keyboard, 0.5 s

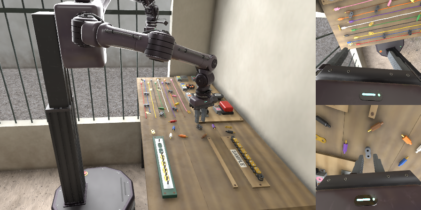R 216 547 975, 0 100 1, -89 0 -46, 26. L -34 307 1483, 0 100 0, -17 0 -99, 110. Base. Camera 596, 1 44 90, 100 -2 0

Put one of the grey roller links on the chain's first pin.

R> d1 f16 s1
